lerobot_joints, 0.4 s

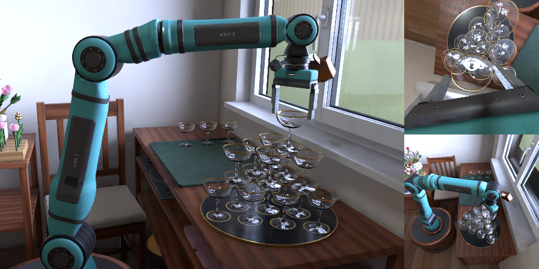R joints -15 7 79 0 94 -49, 697 174 1089, 0 0 -100, -90 43 0, 101. Base. Camera 743 -934 1295, -26 93 -25, 96 28 3
{"j1.pos": -15.3, "j2.pos": 6.6, "j3.pos": 78.7, "j4.pos": -0.2, "j5.pos": 94.5, "j6.pos": -49.4, "grip.pos": 92, "forward.pos": 0.0, "left.pos": 0.0, "turn_left.pos": 0.0}

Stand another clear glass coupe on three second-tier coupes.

{"j1.pos": -17.3, "j2.pos": 6.7, "j3.pos": 73.4, "j4.pos": -0.2, "j5.pos": 99.6, "j6.pos": -47.4, "grip.pos": 92, "forward.pos": 0.0, "left.pos": 0.0, "turn_left.pos": 0.0}
